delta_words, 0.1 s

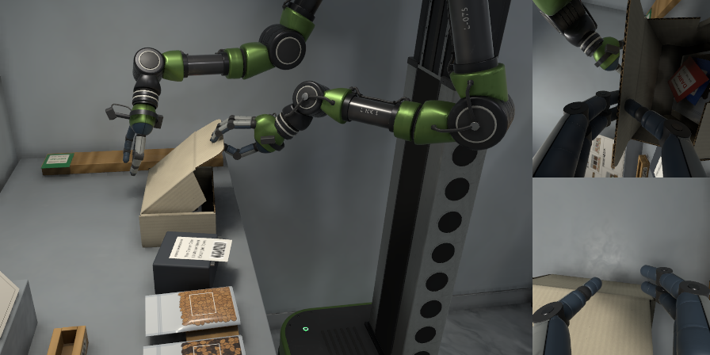R -312 535 1135, -27 96 -8, -32 -1 95, 50, tips 0 -34 145, 12 33 147, -12 33 146. L -98 443 1083, -99 14 5, 14 99 2, 0, tips 0 12 144, 12 -4 145, -12 -2 146. Base. Camera 1463, 1 45 89, 100 -3 0

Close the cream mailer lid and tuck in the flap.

R right 9 down 30 near 50 tipaway 1 ccw 1 tipright 4t500499500i500500500m500500500 L left 13 up 13 near 3 tipaway 1 tipright 3t500481491i500518490m500520489 B500500500
